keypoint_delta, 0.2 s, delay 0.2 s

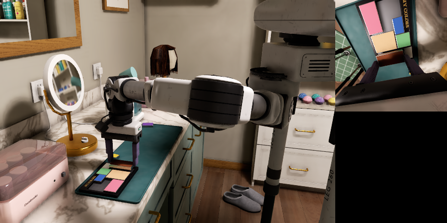R -133 403 778, 0 100 0, -96 0 27, 71. Camera 444, 0 30 95, 100 -1 0

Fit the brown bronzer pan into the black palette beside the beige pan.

R499505501496499502504499497
